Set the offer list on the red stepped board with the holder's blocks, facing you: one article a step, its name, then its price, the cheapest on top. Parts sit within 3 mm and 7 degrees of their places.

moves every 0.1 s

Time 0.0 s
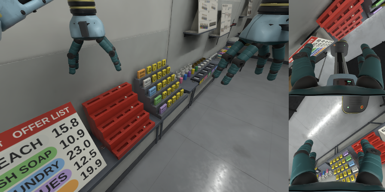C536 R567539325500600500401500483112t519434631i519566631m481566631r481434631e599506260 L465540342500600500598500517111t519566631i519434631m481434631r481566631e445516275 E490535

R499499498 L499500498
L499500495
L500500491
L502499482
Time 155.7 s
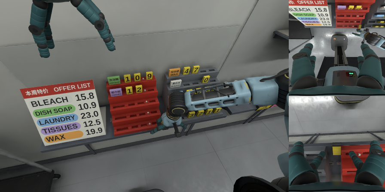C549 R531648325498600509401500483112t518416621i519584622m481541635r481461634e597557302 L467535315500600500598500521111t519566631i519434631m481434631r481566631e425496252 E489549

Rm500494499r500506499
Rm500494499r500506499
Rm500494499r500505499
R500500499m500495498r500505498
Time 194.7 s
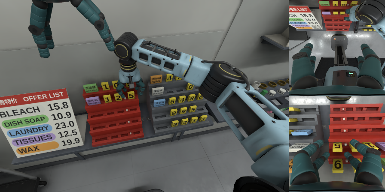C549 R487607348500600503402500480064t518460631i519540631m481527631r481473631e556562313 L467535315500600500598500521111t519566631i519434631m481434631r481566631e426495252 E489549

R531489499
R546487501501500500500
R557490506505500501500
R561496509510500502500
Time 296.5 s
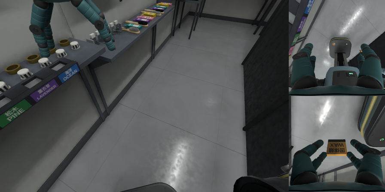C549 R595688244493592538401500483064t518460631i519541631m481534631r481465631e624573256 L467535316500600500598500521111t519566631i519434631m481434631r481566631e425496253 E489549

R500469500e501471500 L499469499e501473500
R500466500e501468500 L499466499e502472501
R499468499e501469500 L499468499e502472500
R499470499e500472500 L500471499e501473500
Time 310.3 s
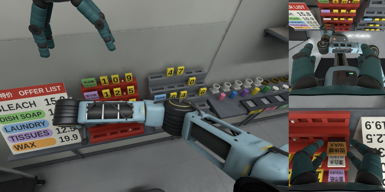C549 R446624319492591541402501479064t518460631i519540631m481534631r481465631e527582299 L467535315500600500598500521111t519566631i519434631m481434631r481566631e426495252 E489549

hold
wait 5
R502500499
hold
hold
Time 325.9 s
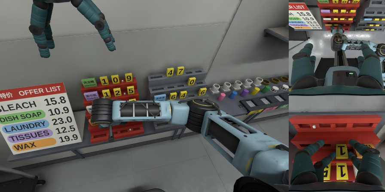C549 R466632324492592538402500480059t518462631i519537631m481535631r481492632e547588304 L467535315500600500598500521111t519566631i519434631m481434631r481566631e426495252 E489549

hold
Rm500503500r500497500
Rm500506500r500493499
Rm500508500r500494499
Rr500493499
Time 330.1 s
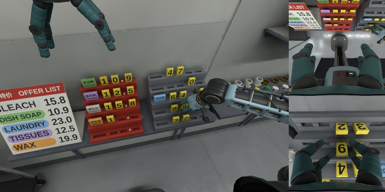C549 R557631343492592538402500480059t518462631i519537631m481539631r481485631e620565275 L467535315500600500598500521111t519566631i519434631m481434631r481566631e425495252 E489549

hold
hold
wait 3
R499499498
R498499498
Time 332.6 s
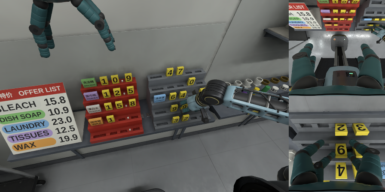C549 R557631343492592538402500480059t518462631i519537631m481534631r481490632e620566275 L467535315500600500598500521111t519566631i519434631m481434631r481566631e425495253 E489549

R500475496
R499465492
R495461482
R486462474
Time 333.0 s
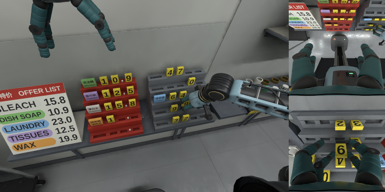C549 R557622341492592538402500480059t518462631i519537631m481533631r481490632e621562273 L467535315500600500598500521111t519566631i519434631m481434631r481566631e425495252 E489549

R468473472
R451484475
R438493480e469530544
R431498483
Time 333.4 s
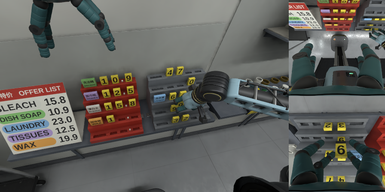C549 R544616333492592538402500480059t518462631i519537631m481533631r481490632e617566280 L467535316500600500598500521111t519566631i519434631m481434631r481566631e425495253 E489549

R429499483
R428499483
R428499483
R428500483
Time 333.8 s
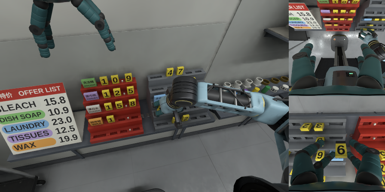C549 R525616329492592538402500480059t518462631i519537631m481533631r481490632e600577295 L467535315500600500598500521111t519566631i519434631m481434631r481566631e425495252 E489549

R428500483
R428500483
R428500484
R430501486
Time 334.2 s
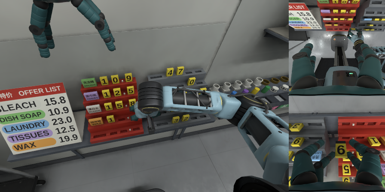C549 R499616324493592538402501480059t518462631i519537631m481533631r481490632e577583305 L467535315500600500598500521111t519566631i519434631m481434631r481566631e426495252 E489549

R436507494
R446513503e452500505
R462521510
R478526513
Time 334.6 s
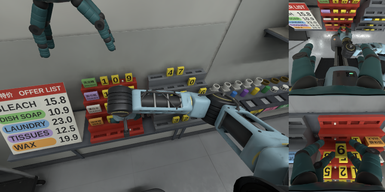C549 R481620323493592538402501480059t518462631i519537631m481533631r481490632e559584307 L467535315500600500598500521111t519566631i519434631m481434631r481566631e426495252 E489549

R491524511
R497519507
R500511503
hold
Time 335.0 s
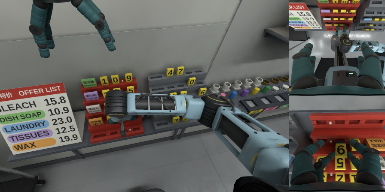C549 R478626326493592538402500480059t518462631i519537631m481533631r481490632e557585307 L467535315500600500598500521111t519566631i519434631m481434631r481566631e426495252 E489549

R501502500
hold
hold
hold
hold
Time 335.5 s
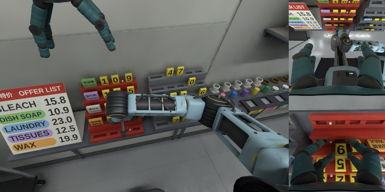C549 R478627327492592538402500480059t518462631i519537631m481533631r481490632e558586306 L467535315500600500598500521111t519566631i519434631m481434631r481566631e426495252 E489549

hold
hold
R501499500
hold
hold
R501500499
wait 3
R501501498
R501502498
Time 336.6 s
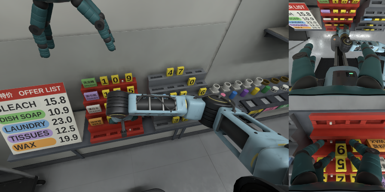C549 R478627327492592538402500480059t518462631i519537631m481533631r481490632e558586306 L467535315500600500598500521111t519566631i519434631m481434631r481566631e426495252 E489549

R500504498
R500506499
R500507499
R500507499
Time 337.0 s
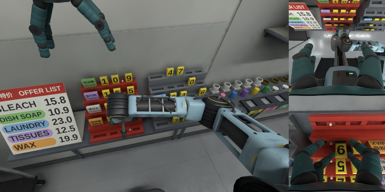C549 R478629326492592538402500480059t518462631i519537631m481533631r481490632e558587306 L467535315500600500598500521111t519566631i519434631m481434631r481566631e426495252 E489549

R501507499
R501507499
R501506499
R501504499
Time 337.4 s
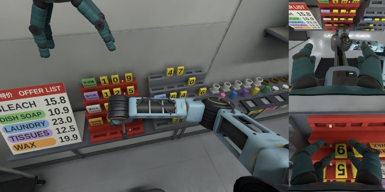C549 R478631326492592538402500480059t518462631i519537631m481533631r481490632e559587306 L467535315500600500598500521111t519566631i519434631m481434631r481566631e426495252 E489549

hold
hold
Rm500505500r500495500
Rm500509500r500492500
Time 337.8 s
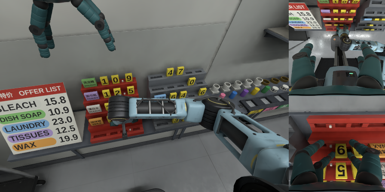C549 R478632326492592538402500480059t518462631i519537631m481535631r481488632e559588306 L467535315500600500598500521111t519566631i519434631m481434631r481566631e426495253 E489549

Rm500512499r500493499
Rm500508500r500495500
Rm500501500r500499500
Rm500495501r500502501
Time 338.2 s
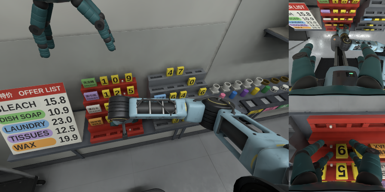C549 R479632326492592538402500480059t518462631i519537631m481542631r481483632e559588305 L467535315500600500598500521111t519566631i519434631m481434631r481566631e426495252 E489549

Rm500490500
Rm500494500r500502500
Rm500499500r500501499
Rm500502500
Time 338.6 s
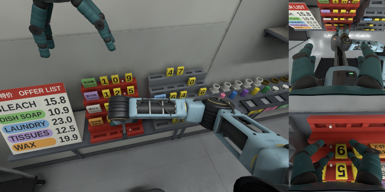C549 R479632326492592538402500480059t518462631i519537631m481536631r481485632e559588306 L467535315500600500598500521111t519566631i519434631m481434631r481566631e426495252 E489549

hold
Rm500502500
hold
hold
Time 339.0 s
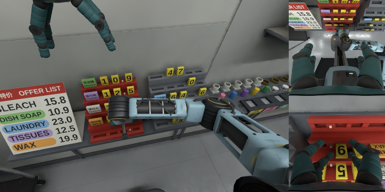C549 R478632326492592538402500480059t518462631i519537631m481537631r481485632e559588306 L467535315500600500598500521111t519566631i519434631m481434631r481566631e426495252 E489549

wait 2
R500499499
R500493498
R501485497
R506474494
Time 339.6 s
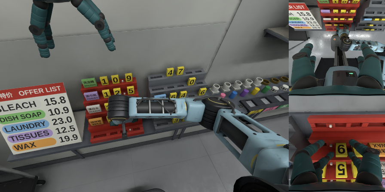C549 R479630326492592538402500480059t518462631i519537631m481538631r481485632e559587306 L467535315500600500598500521111t519566631i519434631m481434631r481566631e426495252 E489549

R514468491
R531472495
R548481501
R561490508
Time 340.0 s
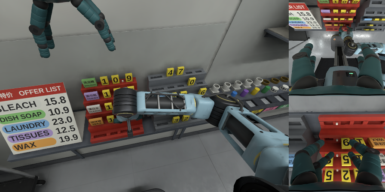C549 R486622325492592538402500479059t518462631i519537631m481538631r481485632e566585307 L467535315500600500598500521111t519566631i519434631m481434631r481566631e426495252 E489549

R568496512
R570498514
R571499514
R571499514
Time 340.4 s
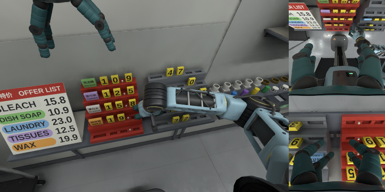C549 R508621329491592538402499479059t518462631i519537631m481538631r481485632e587582302 L467535315500600500598500521111t519566631i519434631m481434631r481566631e425495252 E489549

R571499515
R569499514
R567499514
R560501514
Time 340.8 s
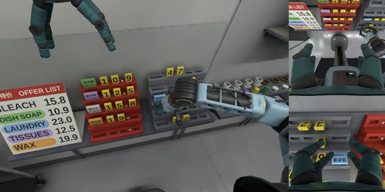C549 R530621334491592538402499479059t518462631i519537631m481538631r481485632e607575290 L467535315500600500598500521111t519566631i519434631m481434631r481566631e425495252 E489549

R551506515
R535515514
R521524512
R509527508
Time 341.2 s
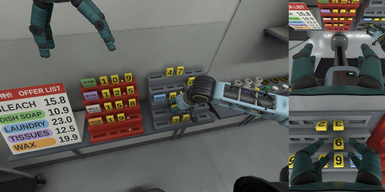C549 R543625339492592538402500479059t518462631i519537631m481538631r481485632e615570282 L467535316500600500598500521111t519566631i519434631m481434631r481566631e425495253 E489549

R503525504
R500519501
R499513499
hold
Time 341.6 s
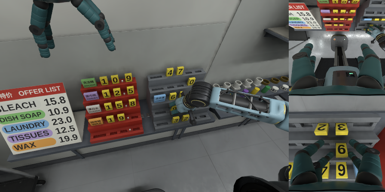C549 R544632340492592538402500480059t518462631i519537631m481538631r481485632e614572282 L467535315500600500598500521111t519566631i519434631m481434631r481566631e425495252 E489549

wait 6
R499499499
hold
hold
Rm500495500r500507500
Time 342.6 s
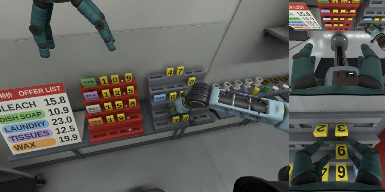C549 R544632341492592538402500480059t518462631i519537631m481538631r481485632e614572282 L467535315500600500598500521111t519566631i519434631m481434631r481566631e425495253 E489549

hold
hold
Rm500497499r500504499
Rm500495499r500506498
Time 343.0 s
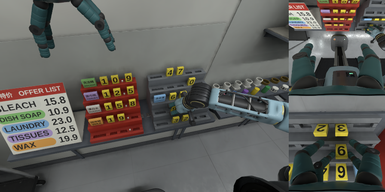C549 R544632341492592538402500480059t518462631i519537631m481535631r481490632e614572282 L467535315500600500598500521111t519566631i519434631m481434631r481566631e425495253 E489549

Rm500492499r500508497
Rm500490499r500509496
Rm500489498r500510495
Rm500487498r500511495
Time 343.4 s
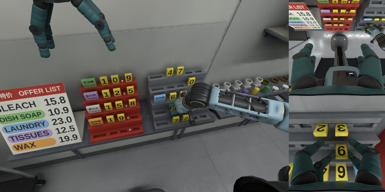C549 R544632341492592538402500480059t518462631i519537631m481535631r481491632e614572282 L467535315500600500598500521111t519566631i519434631m481434631r481566631e425495253 E489549

Rm500486498r500511495
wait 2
R499493499
R499486498
R500473494
R499462489
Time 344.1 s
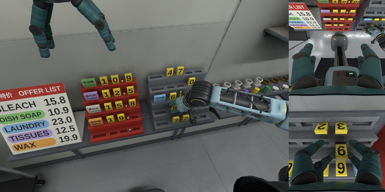C549 R544629340492592538402500480059t518462631i519537631m481534631r481491631e615571282 L467535315500600500598500521111t519566631i519434631m481434631r481566631e425495252 E489549

R492460480e503487501
R481464472e497492508
R462476471
R445487475
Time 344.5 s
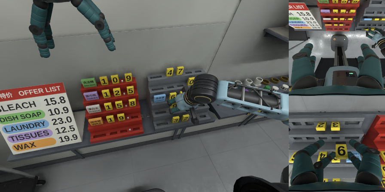C549 R541618334492592538402500480059t518462631i519537631m481534631r481491631e614569284 L467535315500600500598500521111t519566631i519434631m481434631r481566631e425495253 E489549

R432495480
R426499482
R424500482
R425501483
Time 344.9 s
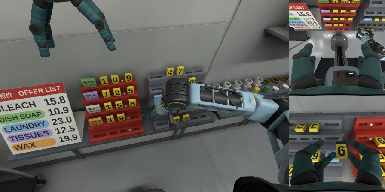C549 R517617327492592538402500480059t518462631i519537631m481534631r481491631e596578298 L467535315500600500598500521111t519566631i519434631m481434631r481566631e426495252 E489549

R431506490
R439512499
R456521508
R473526513
